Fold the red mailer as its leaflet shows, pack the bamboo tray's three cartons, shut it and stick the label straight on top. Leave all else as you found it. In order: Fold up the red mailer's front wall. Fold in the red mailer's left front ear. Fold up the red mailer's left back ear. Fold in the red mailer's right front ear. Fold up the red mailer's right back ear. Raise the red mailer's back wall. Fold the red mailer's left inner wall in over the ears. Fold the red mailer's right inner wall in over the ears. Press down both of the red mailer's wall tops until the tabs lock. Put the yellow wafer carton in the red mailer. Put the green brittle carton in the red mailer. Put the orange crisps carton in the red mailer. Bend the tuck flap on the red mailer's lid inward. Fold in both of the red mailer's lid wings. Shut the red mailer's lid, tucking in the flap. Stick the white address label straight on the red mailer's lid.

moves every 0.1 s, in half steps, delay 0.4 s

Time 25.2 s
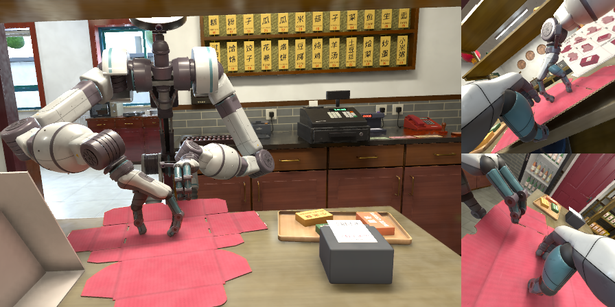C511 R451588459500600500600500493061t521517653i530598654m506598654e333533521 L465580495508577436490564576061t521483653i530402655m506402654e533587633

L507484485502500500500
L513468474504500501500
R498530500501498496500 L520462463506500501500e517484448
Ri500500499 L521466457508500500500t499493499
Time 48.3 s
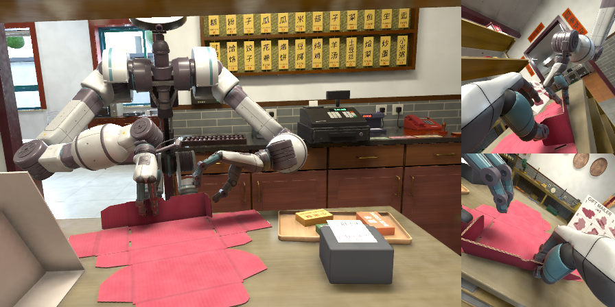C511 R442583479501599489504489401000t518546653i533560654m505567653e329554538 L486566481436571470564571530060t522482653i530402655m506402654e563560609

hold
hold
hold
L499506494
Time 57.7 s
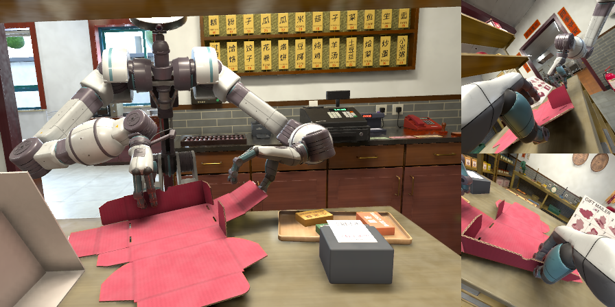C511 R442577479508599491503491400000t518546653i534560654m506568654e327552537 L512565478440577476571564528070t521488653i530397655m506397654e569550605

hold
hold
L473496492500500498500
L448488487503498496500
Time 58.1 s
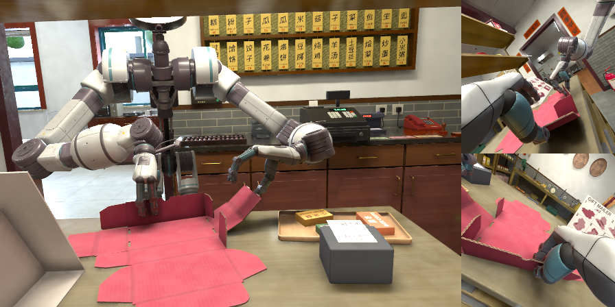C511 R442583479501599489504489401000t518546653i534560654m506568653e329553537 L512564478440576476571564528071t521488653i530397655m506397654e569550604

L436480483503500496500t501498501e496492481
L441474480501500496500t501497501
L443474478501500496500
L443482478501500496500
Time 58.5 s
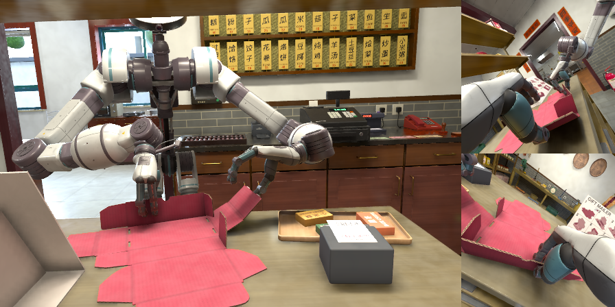C511 R442583479501599489504489401000t518546653i533560654m506568653e329553537 L511565478441577476571564528071t521488653i530397655m506397654e569551604

L443488478501500496500t500498500
L443496478
L441504478503500496500t500499499
L443510480503500496500e484500470
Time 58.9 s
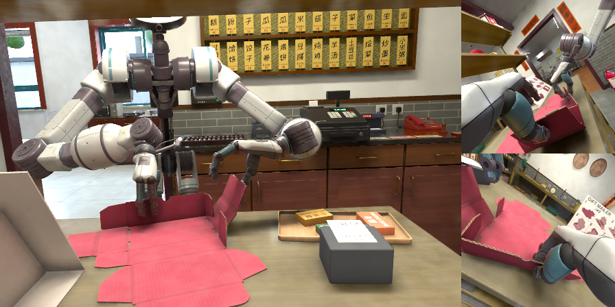C511 R442583479501599489504489401000t518546653i533560654m506568653e329553537 L498560475443579477573561530070t521487654i530397655m506397654e567549599

L460508484
L484506490
L512502500t500501500
L539500508499500504500
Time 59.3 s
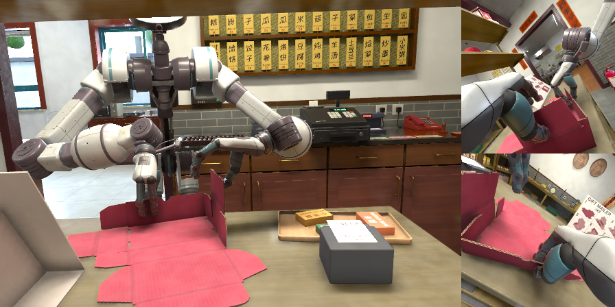C511 R442583479501599489504489401000t518546653i533560654m506568653e329553537 L486558471446581478575559530069t521486654i530397655m506397654e564550593

L574502519497500505500
L599508526496500507500e530498551
L606522530498500508500e530498553
L600536529499500506500e521500547
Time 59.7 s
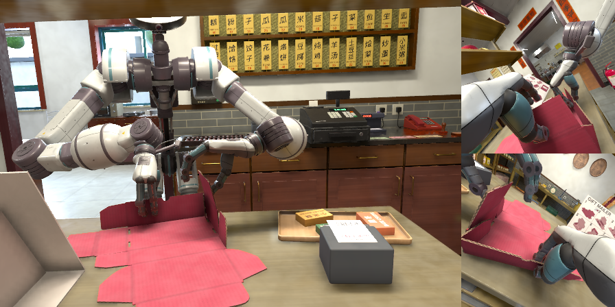C511 R442583479501599489504489401000t518546653i533560653m506568653e329553537 L482559470446582479576558530068t521486653i530397655m506397654e563549591

L595542526e516500540
L589528522e518492530
L564484515e523480517
L537442508
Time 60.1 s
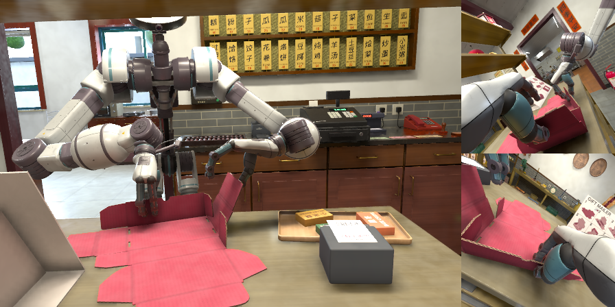C511 R442583479501599489504489401000t518546653i534560654m506568653e329553537 L500560475443579477573562529070t521487653i530397655m506397654e568549600

L514446501
L502482498
L501502496
hold
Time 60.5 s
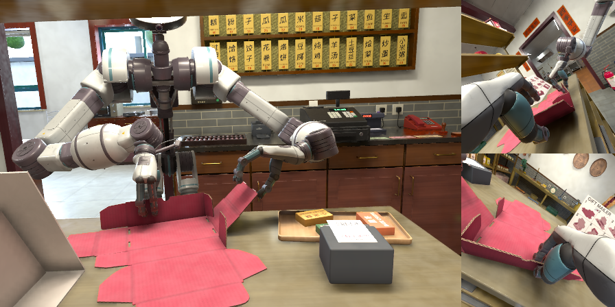C511 R442583479501599489504489401000t518546653i533560653m506568653e329553537 L517564481442578476572563529070t521487653i530397655m506397654e572548607

hold
hold
R498520498t503514496i497492497m500496499 L495492505509492487500t500496500i500503500m500503500
R498516498t499500500i500499500m500499500 L489480512515484477500t500492500i500507500m500507500
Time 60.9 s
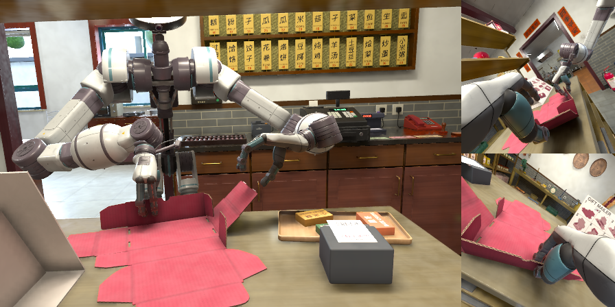C511 R442583479501599489504489401000t518546653i533560654m506568653e329553537 L519557481442578476572563529070t521487653i530397655m506397654e574545608

R498510498t500499500i500501500m500501500 L485470515516480473500t500489500i500510500m500510500
R498502498 L482474517516480473500t500499500i500501500m500501500
R500482500t501501500i500502500m500502500 L480474516516480473500t500493499i500504499m500502499
R500462502t501500500m500502500 L480476518516478473500t500501500i500502500m500501500
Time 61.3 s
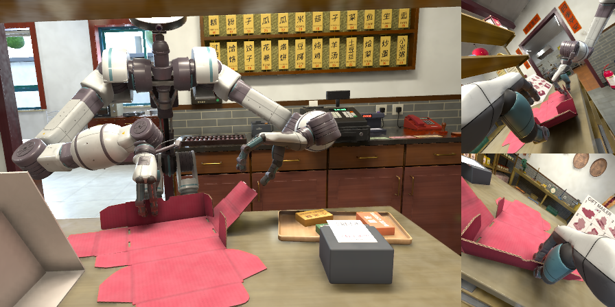C511 R442583479501599489504489401000t517545653i533560654m505568653e329553537 L519556482447582477575557534067t521485653i530398655m506398654e575544608

R498436508t501497499i501506499m500506500e504478480 L478480518515478475500t500497500i500505500m500505500
R496416509t503492499i500514500m500509500e505470475 L478482516515476477500t500498501i500504501
R496424509t504488499i498515500m500512501e505472476 L474488515514476480500t500497500i500502500m500501500
R496450507502498500500t503488500i499517501m500512501 L475492513511474486500t501486498i500509498m500504499
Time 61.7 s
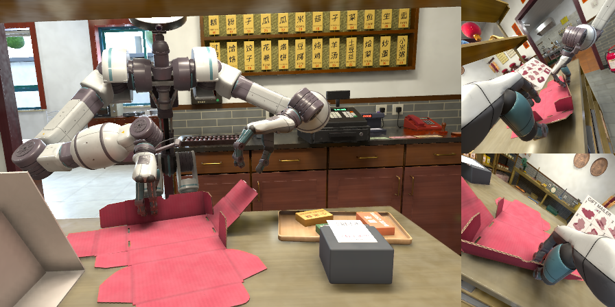C511 R442582479500599489504489401002t517543653i534562654m505569653e329553537 L516551486468593482578536551053t521478653i530405654m506403654e584531612

R493472505502494500500t502489501i498515501m500512501 L477496512508474491500t500499500i500501500m500502500
R489482504500488500500t501490501i498514501m500512501 L478496510503474496500t500495500i500504500m500502500
R483488503500478500500t500490500i498513500m500512500 L473500511502474498500t499506501i500496501
R479492502500472500500t500490500i498511500m500511500 L469504510500474500500e500500502
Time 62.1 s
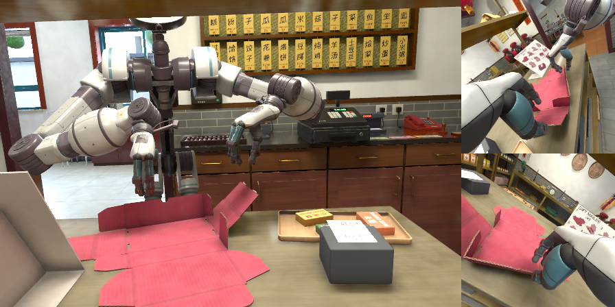C511 R441567480501599489504489401019t519537652i534573654m505578653e330548532 L512547489485598487573520565047t521476653i530409655m506407654e587522611

R474492499500468500500t500494500m500506500 L468504508500474500500
R474494499500464500500m500502500 L466506505500472500500
R474494497500460498500 L464510505498472500500
R474496497500460498500i500501500 L465510503498474500500
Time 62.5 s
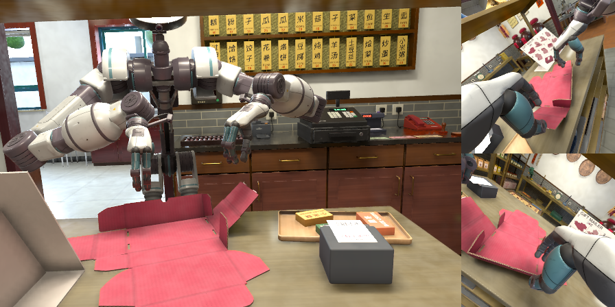C511 R439562481501599489516489402051t521522653i531592654m505595655e325545532 L507547492492599489558514581040t521472653i530412655m506409654e588521611

R474496497500462498500 L465510501498474500500
R474496497500462498500e443458521 L463512501496474499500
R475496495500462498500 L461514500496474499500
R475498495500462498500 L460514498496472499500
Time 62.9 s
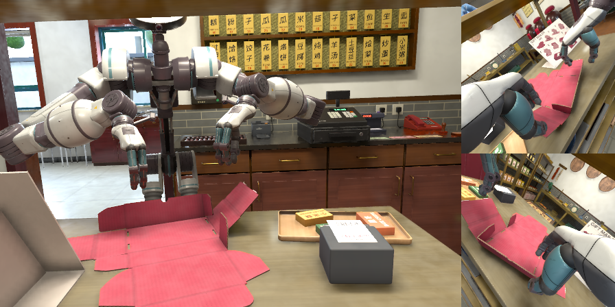C511 R434561481503599490538489408060t521518653i530598655m505599655e313539536 L501548493493599487542515589044t521474653i530410655m506409654e586524609

R475498495500462498500 L458516497496472497500
R475498495500460498500 L456520497496470497500
R476498495500460498500 L452522496495468497500
R478500496500462498500 L448522495494466499500e439554449
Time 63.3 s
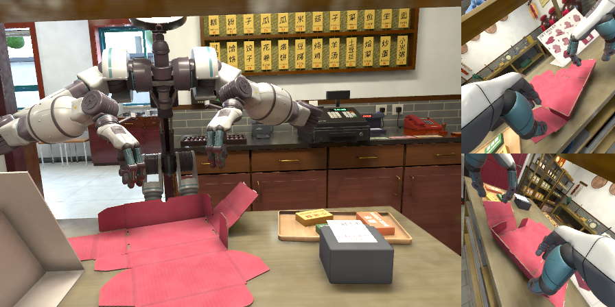C511 R428560480507599491564489424061t521517653i530598654m505599655e301530541 L492550493496599484522517596044t521474653i530410655m506409654e582530605

R480500496499466496500 L444524495494464499500e430554445
R482500496499470496500 L442526492493462496500e420556443
R486500499501474496500 L443530490493462496500e414556443
R490500500501476496500 L445532491495464497500
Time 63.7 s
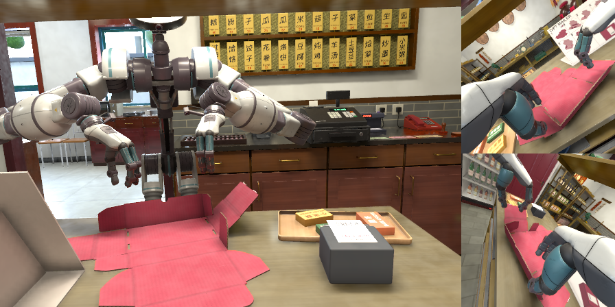C511 R423559480509599493583488445061t521517653i530598654m505599655e294524544 L483554492501598480500520598044t521474653i530410655m506409654e572541596

R492502500499480496500 L455526493495472497500
R496500501497482493500 L468518496496482497500
R497502504498484487500 L484510499498490500500
R497504504498484481500
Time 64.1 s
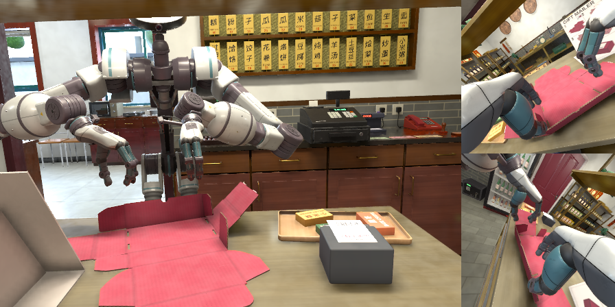C511 R420559480513599495592486464061t521517653i530598654m505599655e291520545 L472559490507597476474525593044t521474653i530410655m506409654e556552585

R495506503497484475500
R493508503496486471500
R493510503495488466500
R494512501495488462500
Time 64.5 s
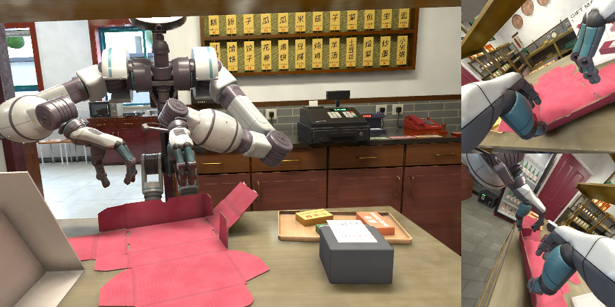C511 R420559480521598495595479477061t521518653i530598654m505599655e290521547 L466562489510596474462528588044t521475653i530410655m506409654e545559579

R496514501495490462500
R496514501497492463500e508560538
R497514504497492463500
R498514502497494465500
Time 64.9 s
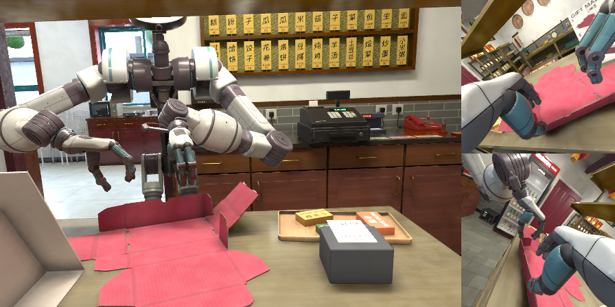C511 R419560480542590495590457488061t521518653i530598654m505599655e287526554 L466562489510596474463528589044t521475653i530410655m506409654e545559579

R500510502499496477500
hold
R502500500
R502502500500500500500
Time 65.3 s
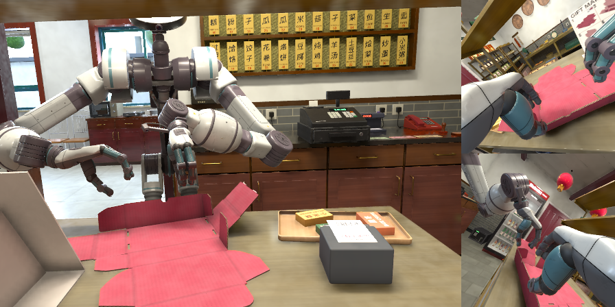C511 R419562481565576496575435495061t521518653i530598654m505599655e288538562 L466562489510596474463528589044t521475653i530410655m506409654e545559579

hold
hold
hold
hold
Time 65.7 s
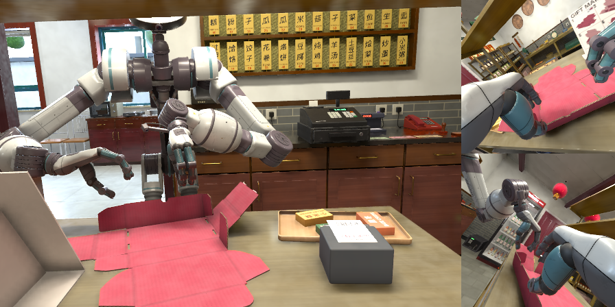C511 R420563481570571496571430496061t521518653i530598654m505599655e291545565 L466562489510596474463528589044t521475653i530410655m506409654e545559579

hold
L501498504
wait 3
L489534504500498500500t500497500i500503500m500502500
L478566508500496500500t500494500i500505500m500504500e483524515
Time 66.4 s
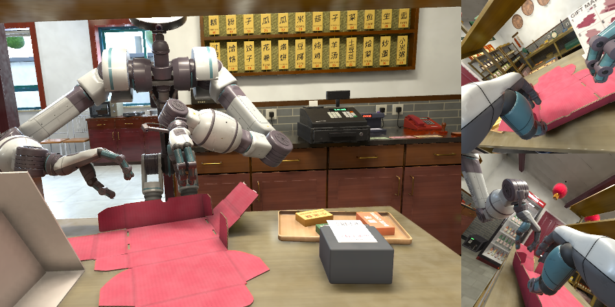C511 R420563481570571496571429496061t521518653i530598654m505599655e291545565 L466562489510596474463528589044t521475653i530410655m506409654e545559579

L483578503i500505500e488524520
R500498500 L497568493t500495500i500505500m500504500e498516520
L506556489500500500500t500496500i500505500m500504500e502512519
L506542489t500496500i500505500m500504500e502508513
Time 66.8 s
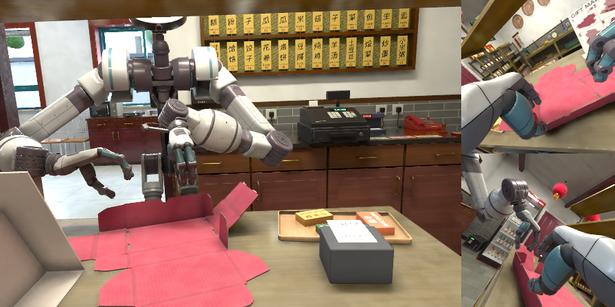C511 R420563481570571496571429496061t521518653i530598654m505599655e291545565 L466564489510596474462528588044t521474653i530410655m506410654e544560580

L504520491t500496500i500505500m500504500e501502506
Lt500496500i500505500m500504500
Lt500496500i500505500m500504500
Lt500496500i500506500m500504500
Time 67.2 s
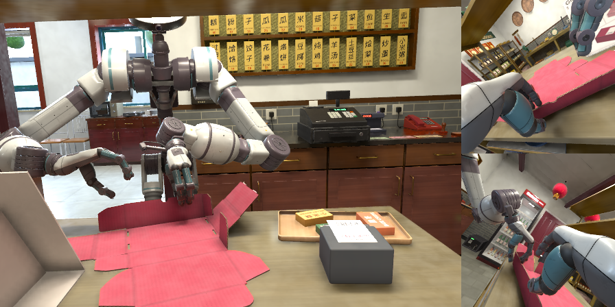C511 R420563481570571496571429496061t521518653i530598654m505599655e291545565 L464579489511596475461527588031t521468653i530417655m506415654e543564584

Lt500496500i500506500m500504500
Lt500496500i500506500m500504500
Lt500496500i500506500m500504500
Lt500496500i500506500m500504500
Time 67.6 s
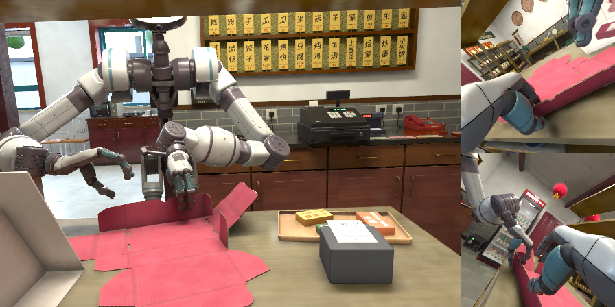C511 R420563481570571496571429496061t521518653i530598654m505599655e291545565 L464581488511596475461527588021t521463653i530423655m506420654e543564585

Lt500496500m500504500
Lt500495500i500500499m500504500
Lt500495500m500504500
Lt499500500m500504501
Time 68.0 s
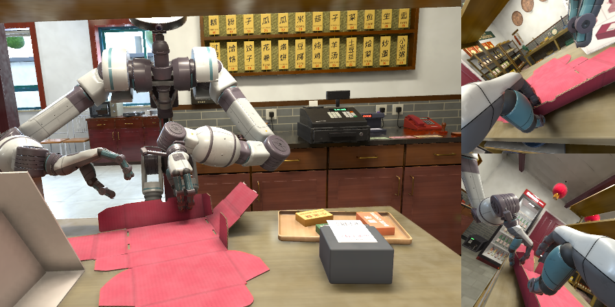C511 R420563481570571496571429496061t521518653i530598654m505599655e291545565 L465581488511596475461527588012t522459653i530429655m506424654e543564585

L502500500502500500500m500504500
L509496494509502504500t500494498i500503499m500501499
L518494490517504508500t502482494i500510497m500503497
L521492488519504508500t503472489i500516494m500506496
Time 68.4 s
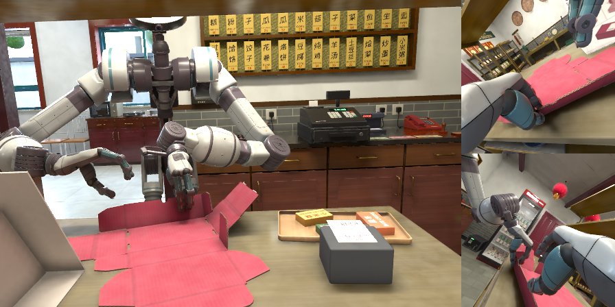C511 R420563481570571496571429496061t521518653i530598654m505599655e291545565 L464581488511596475461527588004t522455653i530432655m506429654e543564585

L516496491517504508500t503473489i499516493m500508496
L512496492513502505500m500509496
L507500495507502504500
L502514498t504475490
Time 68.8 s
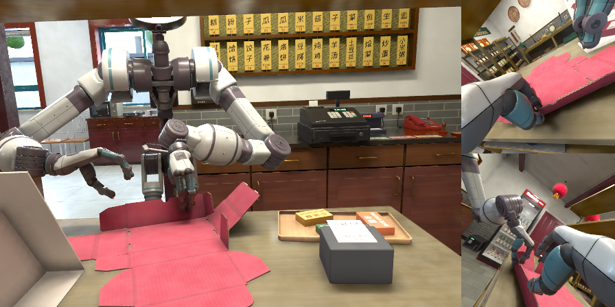C511 R420563481571571496571429496061t521518653i530598654m505599655e291545565 L466581487508598481462521590000t521452653i530433654m506430654e544563584

L502528500
L502526500
L502526500
hold
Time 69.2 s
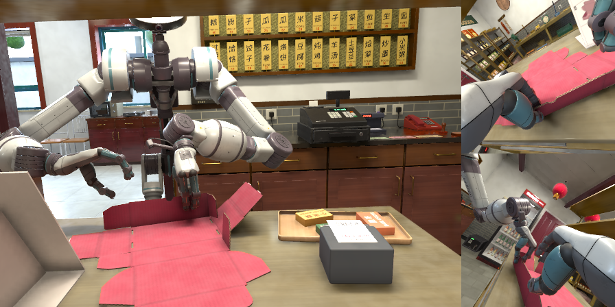C511 R420563481570571496571429496061t521518653i530598654m505599655e291545565 L469580486504599490463511592000t521451652i529434654m505431654e546561583

hold
R510506490 L503524496
R515514485
R513534484
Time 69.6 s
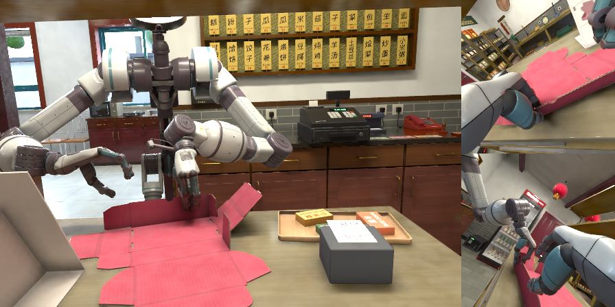C511 R419563482571571496571429496061t521518653i530598654m505599655e291545565 L468581486504599489463512592000t521451652i528434653m505431653e546562584

R504552489e514518503
R501564494e513522509
R500562490e517524508
R500536461e526518485
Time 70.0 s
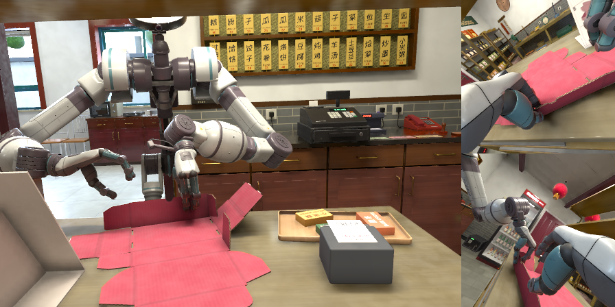C511 R421564481571571496571429496061t521518653i530598654m505599655e292546564 L468581486504599489463512592000t520451653i528434653m505432653e546562584

R504500431e533504460
R515482419e540496445
R527482426e546498444
R540486445500496502500e547500448
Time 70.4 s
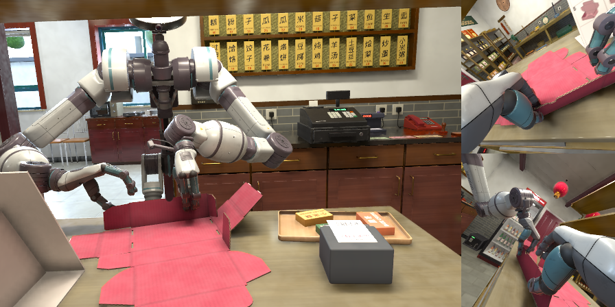C511 R422576479571571496571429496061t521518653i530598654m505599655e296551565 L468581486504599489463512592000t520451653i528434653m505432653e546562584

R550488463500492502500e551500451
R559490483500484500500e555500450
R562496498500476500500e559500451
R561502511500472500500t498502500e561502453
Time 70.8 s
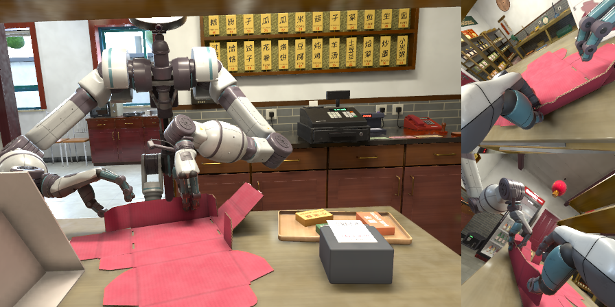C511 R424574465571571497570429496061t522517653i530598654m505599655e304552556 L469581486504599489463512592000t521451653i528434653m505432653e546562584

R560504518500472500500e557502459
R552508535500474500500
R541510547500478500500t500502500
R527512546500486500500
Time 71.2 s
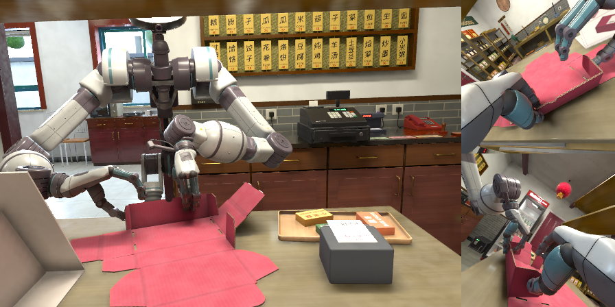C511 R435572462571571505570429504062t522517653i530598654m505599655e316552545 L468581486504599488463512592000t521451653i528434653m505432653e546562584

R517510536500492500500t501502500
Rt502501500
R499500494502500500500t502501500
R489496465502506500500
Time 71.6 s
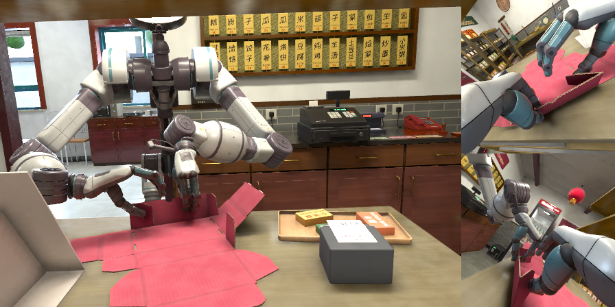C511 R446573470569571517568429518061t520517653i530598654m505599655e325553540 L468581486504599488463512592000t521451653i528434653m505432653e546562584

R475492444500512500500e494486491
R455492440500524500500t502500500e468486508
R443492451500532500500t501499500e445490528
R437488471500534500500t500499500
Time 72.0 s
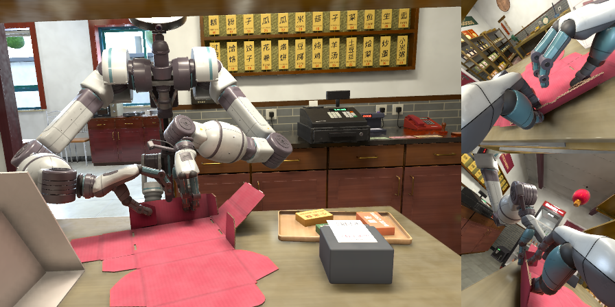C511 R448574474568571520568429520060t520519653i530598654m505599655e326555540 L468581486504599488463512592000t521451653i528434653m505432653e546562584

R440474486500530500500
R452444494500522500500
R469420500500516500500e443464517
R485440501e464470507
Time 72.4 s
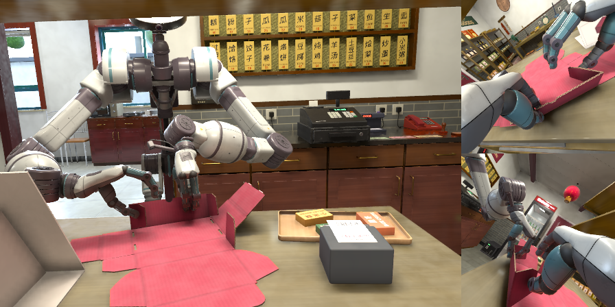C511 R439572463570571509570429509059t522519653i530598654m505599655e320552542 L469581486504599488463512592000t521451653i528434653m505432653e546562584

hold
R502504498
R503504496
hold
